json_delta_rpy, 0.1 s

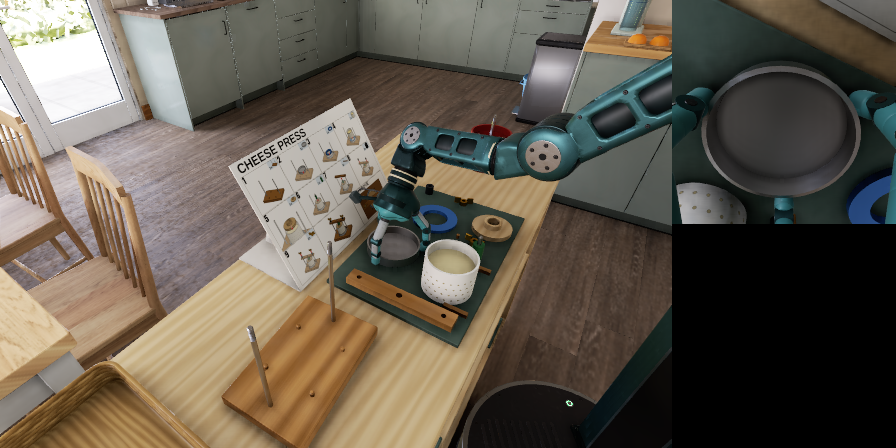R 473 -259 30, 0 1 -100, -61 -80 0, 117, tips 0 -69 153, 56 33 153, -57 33 153. Base. Camera 542 436 626, 7 -79 -61, -100 -7 -3

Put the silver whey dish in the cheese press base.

{"arm": {"position": {"x": 0.0, "y": 0.1, "z": 7.4}, "grip": 0.69}}
